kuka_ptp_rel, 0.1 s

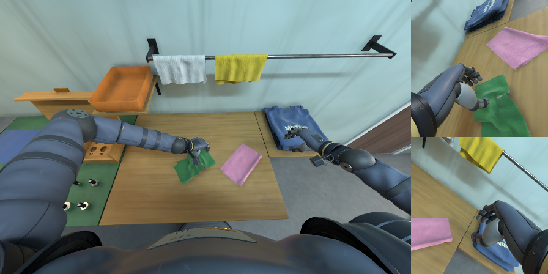R joints -52 67 29 122 49 -20 25, 435 -394 1044, 33 15 -93, 93 13 35, 37, tips 15 21 124, 21 73 125, 4 73 125, -13 74 122, -28 75 109. L joints 77 22 -126 92 20 -22 75, 487 -3 885, 1 -6 -100, -63 78 -6, 49, tips 15 -15 124, 21 -79 125, 4 -79 125, -12 -79 122, -27 -81 109. Torso joints 853. Base. Head -3 54. Camera 123 -4 1554, 58 -3 -81, -5 -100 0

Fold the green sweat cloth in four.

R: PTP_REL {A1 4.10, A2 -0.66, A3 -5.09, A4 0.15, A5 -3.10, A6 -0.01, A7 1.25}
R: GRIP(37.1)
L: PTP_REL {A1 -2.47, A2 2.39, A3 2.75, A4 2.06, A5 -3.21, A6 -2.63, A7 1.96}
L: GRIP(48.7)
L: SET_ring({ring_x 0.1, ring_y 1.5, ring_z 0.1})
